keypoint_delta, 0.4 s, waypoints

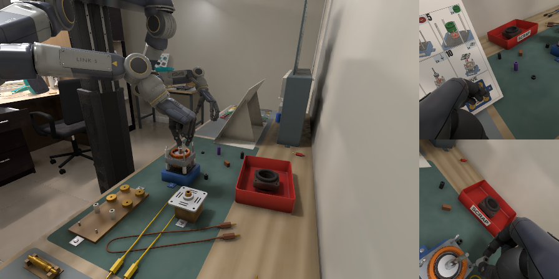R -74 253 580, 0 100 0, 100 0 -5, 1, tips 16 35 124, 16 57 125, 6 46 63, -10 43 56, -22 42 51. L -25 299 1014, -24 91 -35, -82 0 57, 95, tips 15 8 124, 21 -101 126, 4 -102 125, -13 -102 121, -28 -100 105. Base. Camera 1202, 1 39 92, 100 -2 0

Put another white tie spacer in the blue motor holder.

R500534501504499499495499499t502511497i502489496m500500500r500500500l501499501 L500500500504500498496500503t500500500m500500500r500500500l500499500 B500500500
